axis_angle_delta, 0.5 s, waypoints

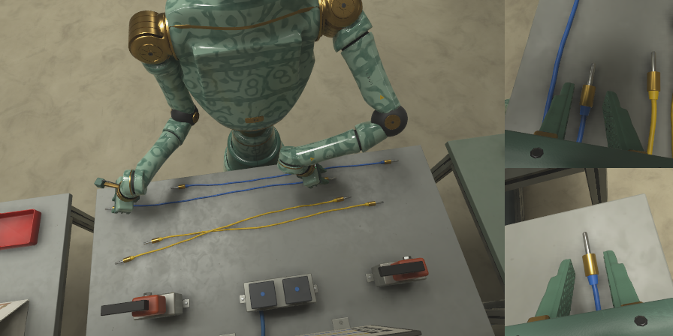R 303 -511 36, 0 -62 -78, -100 0 0, 32. L 307 213 38, 1 59 -81, 100 -1 0, 32. Base. Camera 708 -40 1083, -41 1 -91, 13 99 -5

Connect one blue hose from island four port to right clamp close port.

right position: -0.1 0.0 -2.4; rotation: 0.24 -0.91 0.35 0.2
left position: -0.1 0.0 -2.4; rotation: -0.94 -0.26 -0.22 0.2
